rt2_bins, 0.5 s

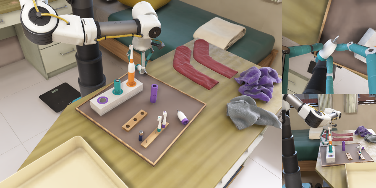R 337 67 58, -17 14 -98, -7 -99 -13, 27, tips 0 -21 199, 15 12 198, -15 11 198. Camera 961 -552 690, -52 53 -67, 69 73 4

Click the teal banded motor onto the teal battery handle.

0 131 117 202 167 73 156 238 128 128 128 129 127 129 127 127 128
